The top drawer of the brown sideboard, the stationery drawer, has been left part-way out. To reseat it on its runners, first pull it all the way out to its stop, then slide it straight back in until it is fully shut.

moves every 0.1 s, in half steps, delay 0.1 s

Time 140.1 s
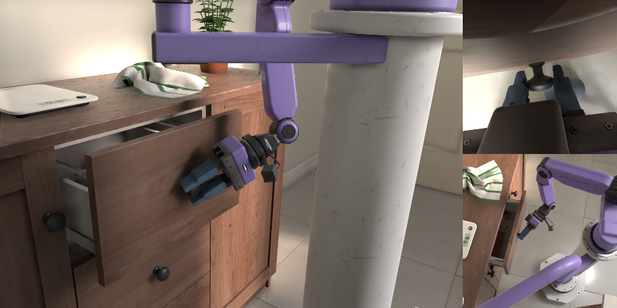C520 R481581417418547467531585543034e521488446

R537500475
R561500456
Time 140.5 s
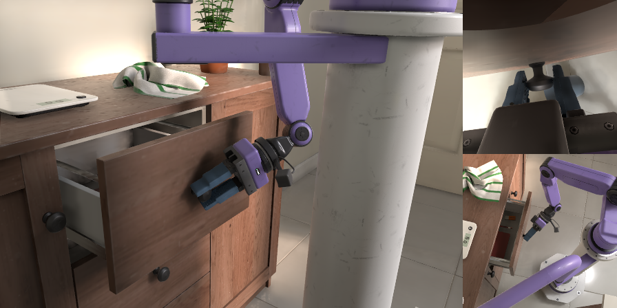C520 R488581412418547468531585543034e524489446

R581500442
R579500444499498499500
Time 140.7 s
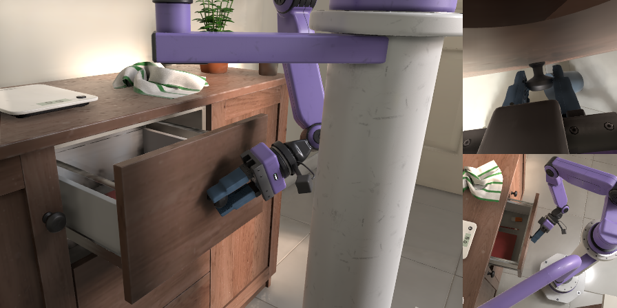C520 R496581406417547468531585543034e530491446

R579500444
R579500444
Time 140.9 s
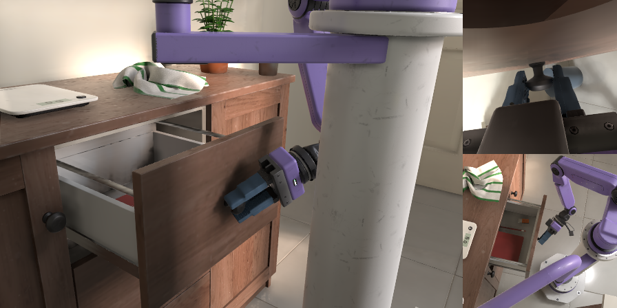C520 R504581401417547468531585543034e537493446

R576500444
R572500448
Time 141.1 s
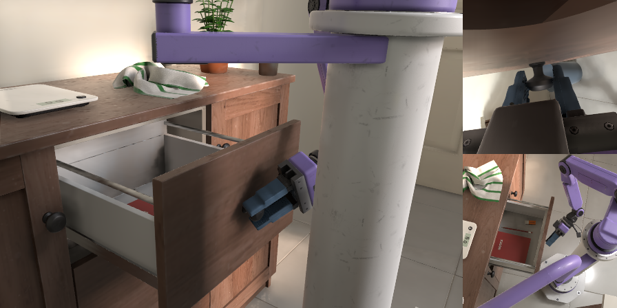C520 R514581394417546468531585543034e552497445

R562500455
R547500465
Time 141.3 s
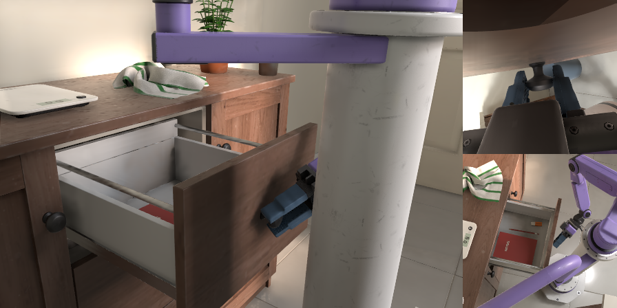C520 R520581389418546468531585543034e563498444

R535500473
R527500479
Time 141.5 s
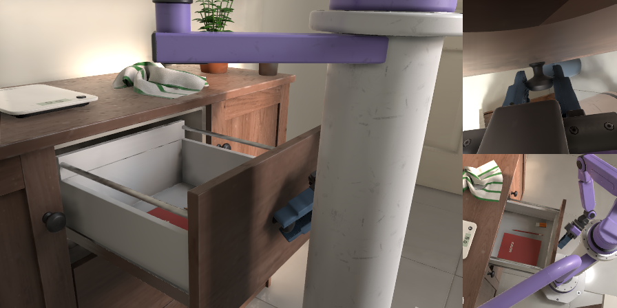C520 R523581387418546468531585543034e568499444

R521500484
R514500489
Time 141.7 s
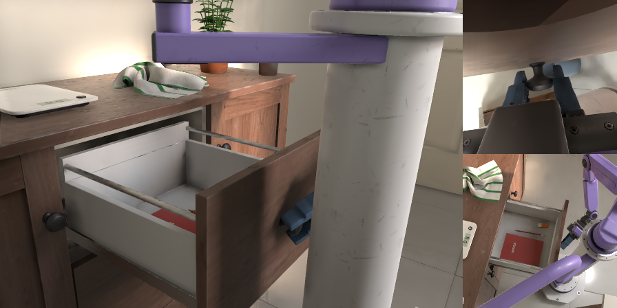C520 R525581385417546468531585543034e574500444

R514500489
hold
